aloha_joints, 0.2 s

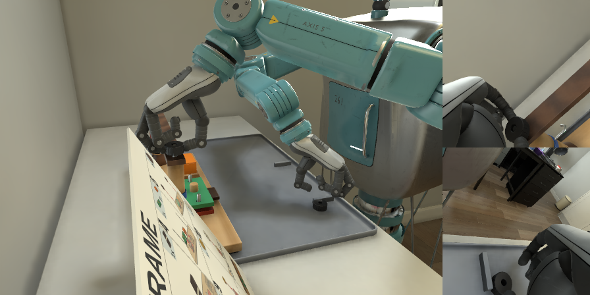R joints 89 -11 -90 75 106 -66 -55, 343 184 36, 1 0 -100, -70 71 0, 24, tips 16 20 106, 16 74 107, 6 44 74. L joints 101 42 -73 88 61 -80 45, 651 236 191, 0 1 -100, -100 -1 0, 13, tips 16 -27 107, 17 -65 108, 7 -45 63. Torso joints 212. Base. Camera 708 698 384, -26 -89 -37, -96 28 -1
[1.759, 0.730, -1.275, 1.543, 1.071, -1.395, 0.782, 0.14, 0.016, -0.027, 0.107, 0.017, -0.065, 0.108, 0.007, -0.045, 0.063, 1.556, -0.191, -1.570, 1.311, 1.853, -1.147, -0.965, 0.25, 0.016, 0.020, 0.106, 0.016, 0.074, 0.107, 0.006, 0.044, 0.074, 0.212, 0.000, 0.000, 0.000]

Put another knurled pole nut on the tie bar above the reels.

[1.758, 0.729, -1.275, 1.541, 1.071, -1.393, 0.780, 0.00, 0.016, -0.032, 0.104, 0.019, -0.057, 0.104, 0.007, -0.045, 0.063, 1.529, -0.193, -1.584, 1.296, 1.838, -1.135, -0.982, 0.26, 0.016, 0.019, 0.106, 0.016, 0.074, 0.107, 0.006, 0.044, 0.075, 0.212, 0.000, 0.000, 0.000]
